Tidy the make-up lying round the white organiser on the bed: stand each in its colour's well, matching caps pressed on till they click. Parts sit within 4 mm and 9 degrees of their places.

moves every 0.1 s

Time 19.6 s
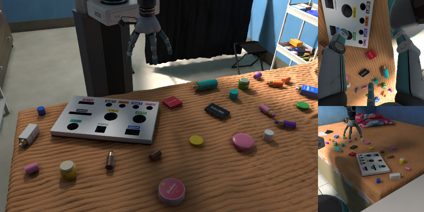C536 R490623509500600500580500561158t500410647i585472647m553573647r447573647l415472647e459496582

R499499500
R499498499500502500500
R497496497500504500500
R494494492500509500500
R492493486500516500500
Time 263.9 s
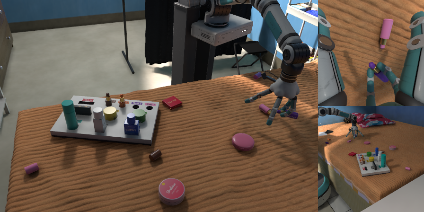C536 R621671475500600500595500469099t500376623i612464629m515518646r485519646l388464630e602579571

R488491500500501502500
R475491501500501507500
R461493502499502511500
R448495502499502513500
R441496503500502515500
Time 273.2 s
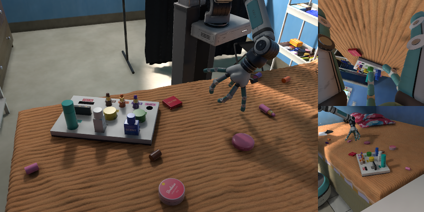C536 R566660489445584504447470421121t500376623i612464629m524533646r476533646l388464630e592564578

R554503494488519484500
R555502494489519484500
R555503494491518484500
R556502495492518484500
R557502496493518484500
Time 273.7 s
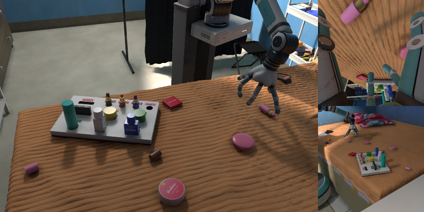C536 R598662485473596502416478451121t500376623i612464629m524533646r476533646l388464630e598566578

R557503497494518483500
R555506497496518483500
R548510498497515486500
R538515499498512489500
R522516501499508493500
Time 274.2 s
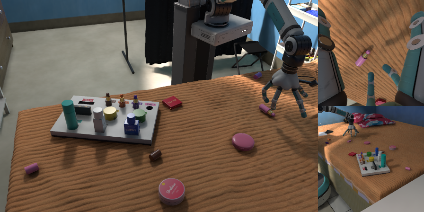C536 R625668484498600500402499479121t500376623i612464629m524533646r476533646l388464630e604569577

R508513501
R502507502500500498500
R500502502500500499500
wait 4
R499499500
hold
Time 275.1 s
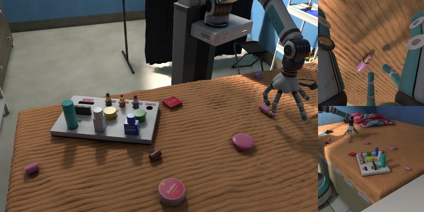C536 R626671484500600500402500480121t500376623i612464629m524533646r476533646l388464630e604570576

hold
R499499501
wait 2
Rm510514501l504501503
Rm511515502l516505512
Rm511515501
Rm511515500l517505511
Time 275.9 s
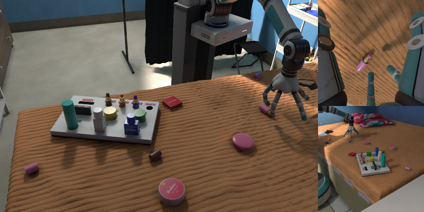C536 R626671484500600500402500480132t500376623i612464629m533546648r476533646l399467638e604570576

Rm511515498l517506509
Rm511515497l518506508
Rm511515496l518506507
Rm511515495l519506506
Rm511515494l519506504
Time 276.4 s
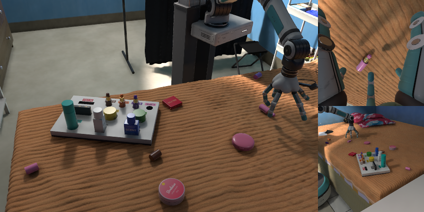C536 R626671484500600500402500480150t500376623i612464629m549568645r476533646l424475650e604570576

Rm511515493l519506503
Rt500501501m509513493l517505502
Rt500504503m508510494l514504500
Rt500505503m500500502l496499497
Rt500504503m505506496l507502499
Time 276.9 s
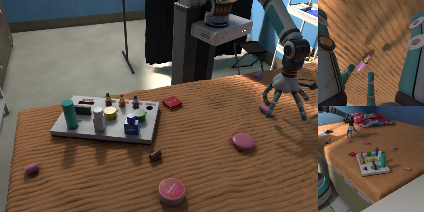C536 R626671484500600500402500480158t500379626i612464629m562585636r476533646l446482652e604570576

Rt500502501m505506495l508503498
Rm506509493l512504498
Rm504506495l509503498
Rm503504497l507502498
Rm502503497l507502497
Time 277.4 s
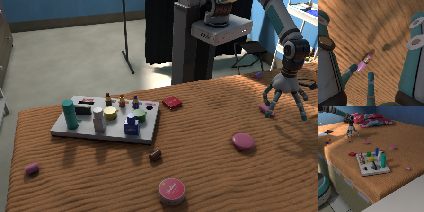C536 R626671484500600500402500480158t500381627i612464629m567592631r476533646l456486649e604570576

hold
hold
hold
R500503501
R499509501
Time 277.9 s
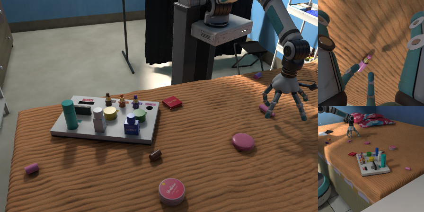C536 R626672484500600500402500480158t500381627i612464629m567592631r476533646l461487647e604571576

R499516501500499500500m502503498
R499520500
R499519500
R499514501
R500510501
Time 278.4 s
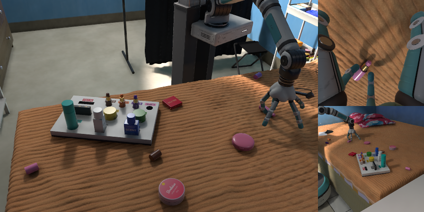C536 R626682484500600500402500479158t500381627i612464629m569595629r476533646l461487647e604575573

R500508501
hold
hold
hold
hold
Rr506493501l509503500
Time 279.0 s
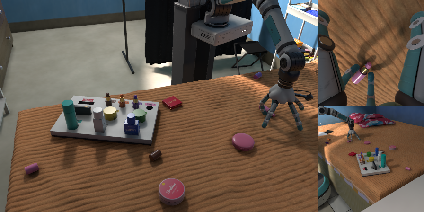C536 R626683484500600500402500479158t500381627i612464629m569595629r476532646l461487647e604576573

Rr505494502l508503501
Rr505493501l508503501
Rr506491499l509503500
Rl508503499
hold
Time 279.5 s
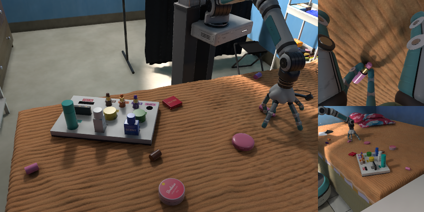C536 R626683484500600500402500479158t500381627i612464629m569595629r485522647l474491647e604576573

Rr502497500l505502499
Rr502495500l506503499
Rr502494500l507504499
Rr502492499l507505498
Rr500492497l506506497
